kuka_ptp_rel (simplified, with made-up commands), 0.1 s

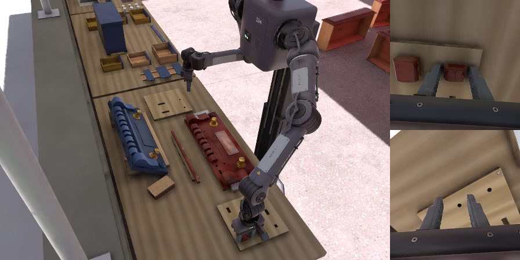R joints -21 1 8 112 64 -94 -45, 291 -339 104, 0 0 -100, 44 90 -1, 37. L joints 52 58 -94 45 -49 10 -8, 415 565 31, 0 0 -100, 100 0 0, 44. Torso joints 946. Base. Camera 827 1035 1137, -28 -68 -68, -93 38 1

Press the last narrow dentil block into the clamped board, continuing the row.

L: PTP_REL {A1 -0.01, A2 -0.30, A3 -0.11, A4 -0.66, A5 -0.08, A6 0.36, A7 -0.22}
L: GRIP(3.7)
